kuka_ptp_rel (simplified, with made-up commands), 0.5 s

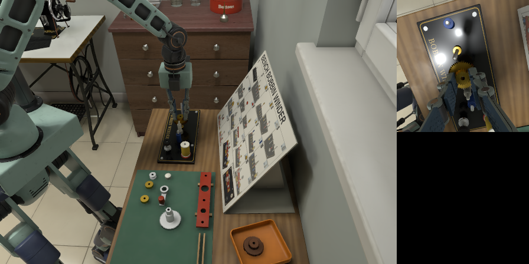R joints -43 33 13 105 -10 42 128, 317 391 877, 0 1 -100, 92 40 0, 22. Torso joints 335. Base. Camera 766 -279 1512, -37 65 -67, 89 46 -4

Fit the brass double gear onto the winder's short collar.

PTP_REL {A1 -0.70, A2 2.65, A3 -0.86, A4 0.31, A5 -0.61, A6 -2.97, A7 0.48}
GRIP(0.0)
